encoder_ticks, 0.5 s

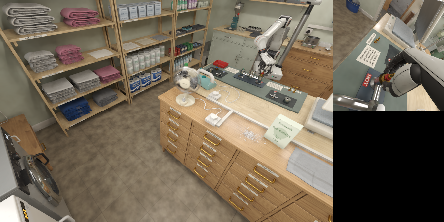R joints 26 13 98 15 84 -126, 574 -103 987, 2 -2 -100, 47 88 -1, 25, tips 21 44 176, 33 90 178, 9 90 178, -14 61 79, -31 59 72. Torso joints 436. Base. Camera 2167 -426 1662, -69 -29 -66, -40 91 2
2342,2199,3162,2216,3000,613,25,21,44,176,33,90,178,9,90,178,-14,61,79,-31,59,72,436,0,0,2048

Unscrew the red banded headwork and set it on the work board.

2299,2365,2930,1934,3395,157,10,22,64,170,32,79,175,8,80,174,-15,61,80,-30,59,73,436,0,0,2048
